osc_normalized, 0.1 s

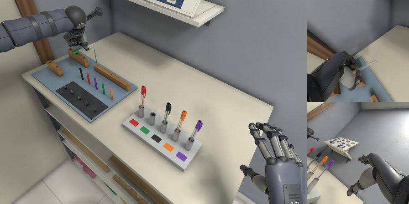R 543 -254 180, 68 60 -42, 31 29 91, 96, tips 15 -12 123, 21 106 124, 4 106 125, -13 107 122, -28 104 102. L 640 504 82, 19 -4 -98, -15 -99 2, 0, tips 18 -36 106, 19 -53 108, 7 -44 64, -10 -42 58, -21 -41 52. Base. Camera 214 -182 553, 58 38 -72, 61 -79 8

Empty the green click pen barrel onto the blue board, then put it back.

[0.000, 0.000, 0.000, 0.000, 0.000, 0.000, -1.00, 0.000, 0.000, 0.000, 0.000, 0.000, 0.000, 0.000, 0.000, 0.000, 0.000, 0.000, 0.000, 0.000, 0.000, 0.000, -0.105, 0.025, -0.034, 0.004, 0.007, -0.002, 0.99, 0.000, 0.000, 0.000, 0.000, 0.000, 0.000, 0.000, 0.000, 0.000, 0.000, 0.000, 0.000, 0.000, 0.000, 0.000, 0.000, 0.000, 0.000]
